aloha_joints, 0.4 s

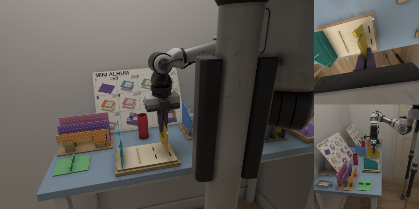R joints 29 107 -89 134 -76 79 95, 503 215 124, -1 0 -100, 15 -99 0, 4. Torso joints 620. Base. Camera -127 257 443, 94 -4 -34, -6 -100 -5
[0.511, 1.866, -1.545, 2.345, -1.333, 1.385, 1.665, 0.03, 0.620, 0.000, 0.000, 0.000]

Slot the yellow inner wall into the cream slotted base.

[0.408, 1.846, -1.604, 2.276, -1.378, 1.362, 1.695, 0.00, 0.620, 0.000, 0.000, 0.000]
